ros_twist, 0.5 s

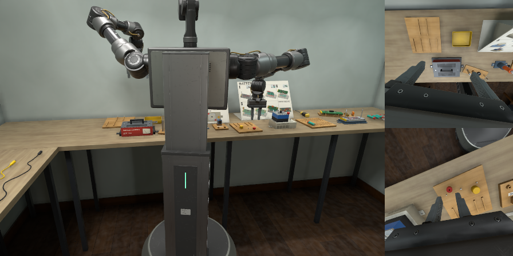R 411 -391 890, -1 0 -100, -11 99 0, 32. L 456 378 1138, 0 0 -100, 0 -100 0, 110. Base. Camera -1122 -106 1356, 94 8 -34, 8 -100 0

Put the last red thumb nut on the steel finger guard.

right_twist: {linear: {x: 0.000, y: 0.001, z: -0.022}, angular: {x: 0.00, y: -0.01, z: 0.02}}
right_gripper: {position: 0.032}
left_twist: {linear: {x: 0.000, y: 0.000, z: 0.000}, angular: {x: 0.00, y: 0.00, z: 0.00}}
left_gripper: {position: 0.110}
cmd_vel: {linear: {x: 0.000, y: 0.000}, angular: {z: 0.000}}
